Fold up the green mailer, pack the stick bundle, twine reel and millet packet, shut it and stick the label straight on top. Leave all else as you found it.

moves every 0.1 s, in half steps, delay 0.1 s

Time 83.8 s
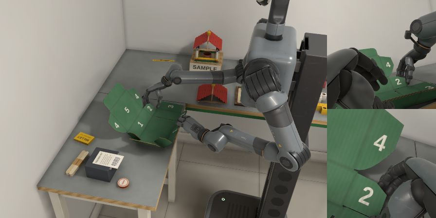C538 R483787626488593464405500532047t517515624i526578625m506579625r485579621e601739625 L527776571473561574574563475030t517476623i526430624m506430624r485430621e616731472

hold
L502500498
hold
hold
hold
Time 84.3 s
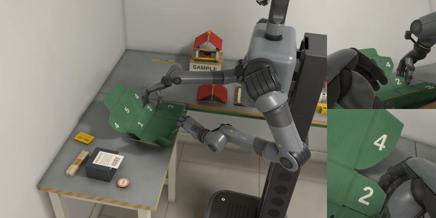C538 R483787626488593464405500532047t517515624i526578625m506579625r485579621e601739625 L527776571473561574574563475030t517476623i526430624m506430624r485430621e616731472

L490512499
L478524499t500499500i500501500m500501500r500502500
L468532504t500497500
L465534508t500489498i500505499m500503499r500501500
L463534513t500499500i500500501m500501500
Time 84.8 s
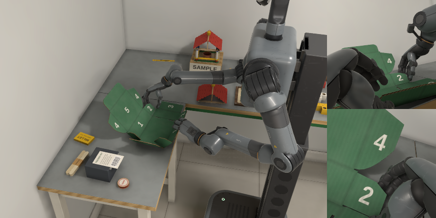C538 R483787626488593464405500532047t517515624i526578625m506579625r485579621e602739625 L522782571473561575574563475027t517474623i526431624m506431624r486432621e611734473

L467532512t500493498i500504499m500503499
L479520507t500505501i500499500m500499500
Li500499500
Lm500498501
Lt500499501i500501501m500502501r500503500
